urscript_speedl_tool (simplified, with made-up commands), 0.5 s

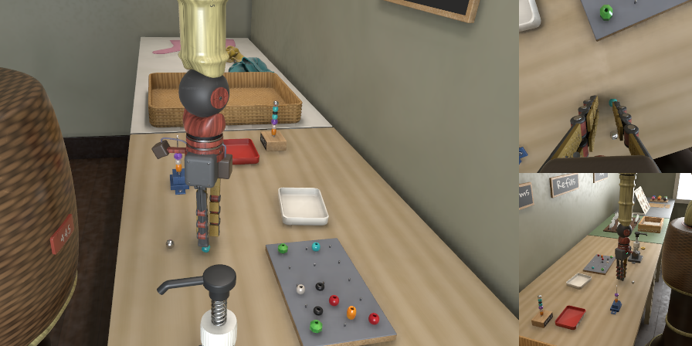R -78 495 688, 0 100 0, -12 0 -99, 26. Camera 531, 2 47 88, 100 -5 0

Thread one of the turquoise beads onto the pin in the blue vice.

speedl(in_tool([0.020, -0.001, 0.001, 0.00, 0.00, 0.00]), a=5)
rq_move(205)
